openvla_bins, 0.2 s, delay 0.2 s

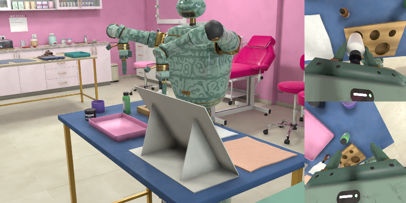R -155 -172 1911, 3 97 25, -6 -25 97, 87. L 55 -41 1751, 3 97 24, -21 -23 95, 51. Base. Camera 527, -3 -97 -24

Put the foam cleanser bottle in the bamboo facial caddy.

129 152 117 129 167 137 174 128 128 128 128 128 128 96 128 128 128
